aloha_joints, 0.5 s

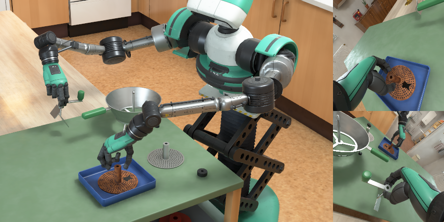R joints 75 45 -29 68 87 -97 -58, 615 -323 121, 1 0 -100, 33 95 0, 13, tips 15 31 124, 23 59 125, 6 59 125, -10 43 56, -22 41 51. L joints 110 27 -101 65 108 -48 -16, 691 60 71, -1 -1 -100, -65 76 0, 37, tips 15 -21 124, 23 -72 125, 7 -73 125, -10 -40 63, -21 -39 58. Torso joints 138. Base. Camera 1641 1143 1034, -65 -60 -47, -69 72 3
[1.922, 0.467, -1.762, 1.140, 1.879, -0.834, -0.281, 0.39, 0.015, -0.021, 0.124, 0.023, -0.072, 0.125, 0.007, -0.073, 0.125, -0.010, -0.040, 0.063, -0.021, -0.039, 0.058, 1.315, 0.793, -0.501, 1.194, 1.523, -1.686, -1.021, 0.14, 0.015, 0.031, 0.124, 0.023, 0.059, 0.125, 0.006, 0.059, 0.125, -0.010, 0.043, 0.056, -0.022, 0.041, 0.051, 0.138, 0.000, 0.000, 0.000]

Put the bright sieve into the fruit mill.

[2.069, 0.700, -1.832, 1.608, 1.780, -0.814, -0.050, 0.39, 0.015, -0.021, 0.124, 0.023, -0.073, 0.125, 0.007, -0.074, 0.125, -0.010, -0.040, 0.066, -0.021, -0.039, 0.060, 1.314, 0.792, -0.502, 1.191, 1.522, -1.685, -1.022, 0.00, 0.017, 0.050, 0.117, 0.021, 0.047, 0.120, 0.006, 0.051, 0.122, -0.010, 0.044, 0.055, -0.021, 0.041, 0.052, 0.139, 0.000, 0.000, 0.000]
